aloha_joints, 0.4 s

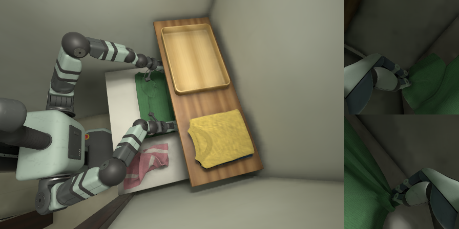R joints 122 -7 52 82 49 18 -3, 618 51 51, 30 2 -95, 95 7 30, 0, tips 12 30 105, 19 39 104, 3 40 105, -10 38 102. L joints 151 18 -15 101 -11 9 -19, 613 362 118, 35 3 -94, -93 -5 -35, 0, tips 11 -31 106, 19 -39 105, 2 -39 106, -11 -38 102. Torso joints 530. Base. Camera 473 -165 965, 14 30 -94, 98 -14 10
[2.635, 0.320, -0.262, 1.771, -0.193, 0.162, -0.335, 0.00, 0.011, -0.031, 0.106, 0.019, -0.039, 0.105, 0.002, -0.039, 0.106, -0.011, -0.038, 0.102, 2.128, -0.123, 0.912, 1.434, 0.861, 0.317, -0.045, 0.00, 0.012, 0.030, 0.105, 0.019, 0.039, 0.104, 0.003, 0.040, 0.105, -0.010, 0.038, 0.102, 0.530, 0.000, 0.000, 0.000]

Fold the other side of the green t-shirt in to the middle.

[2.724, 0.317, -0.301, 1.898, -0.205, 0.212, -0.372, 0.00, 0.015, -0.054, 0.097, 0.016, -0.029, 0.099, 0.004, -0.033, 0.102, -0.011, -0.038, 0.102, 2.154, -0.116, 0.923, 1.505, 0.887, 0.365, 0.006, 0.00, 0.015, 0.051, 0.097, 0.016, 0.029, 0.099, 0.004, 0.034, 0.102, -0.010, 0.039, 0.102, 0.530, 0.000, 0.000, 0.000]
